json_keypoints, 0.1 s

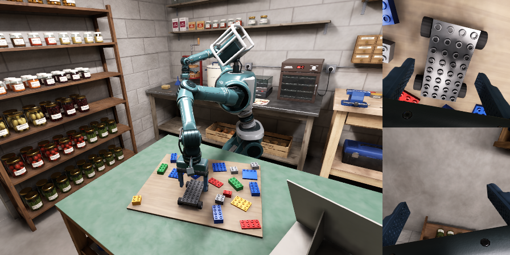R 396 -308 218, 0 0 -100, 0 100 0, 110. L 230 698 69, 1 -1 -100, 98 -17 1, 86. Base. Camera 136 1304 597, 13 -90 -41, -99 -13 -5
{"right": {"points": [396.0, -308.4, 338.4, 396.1, -373.4, 218.4, 396.0, -243.4, 218.4]}, "left": {"points": [228.9, 700.3, 189.0, 282.2, 689.3, 69.7, 177.8, 707.7, 68.4]}, "base": [0.0, 0.0, 0.000]}

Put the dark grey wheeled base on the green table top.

{"right": {"points": [396.1, -308.5, 338.3, 396.1, -373.5, 218.3, 396.1, -243.5, 218.3]}, "left": {"points": [229.3, 699.9, 167.2, 282.7, 689.1, 47.8, 178.3, 707.4, 46.5]}}
